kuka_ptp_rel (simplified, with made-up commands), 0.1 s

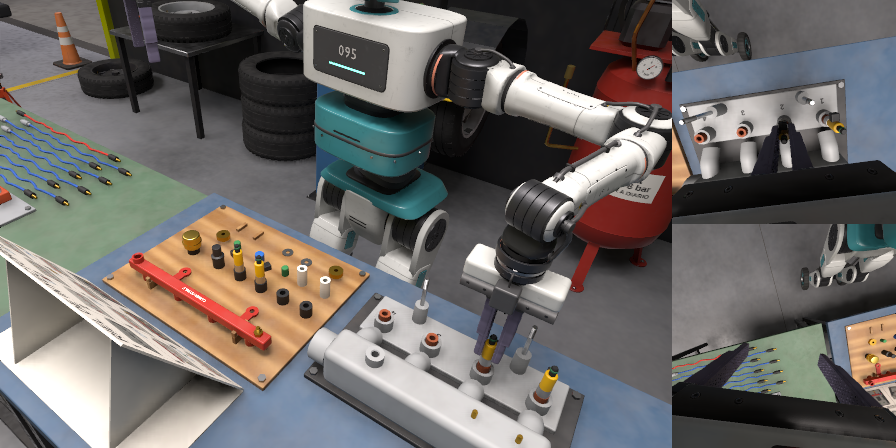R joints 163 75 -134 98 -70 115 -144, 350 -460 308, 0 0 -100, 26 97 0, 128. L joints 83 87 -84 98 89 -89 18, 384 515 79, 0 0 -100, -14 99 0, 17. Torso joints 394. Base. Camera 897 636 651, -61 -53 -60, -67 74 4

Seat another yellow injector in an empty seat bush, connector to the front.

R: PTP_REL {A1 -0.05, A2 -0.08, A3 0.00, A4 -0.03, A5 0.04, A6 -0.05, A7 0.02}
L: PTP_REL {A1 -0.08, A2 -0.02, A3 -0.10, A4 -0.03, A5 -0.10, A6 0.20, A7 0.01}
L: GRIP(28.6)
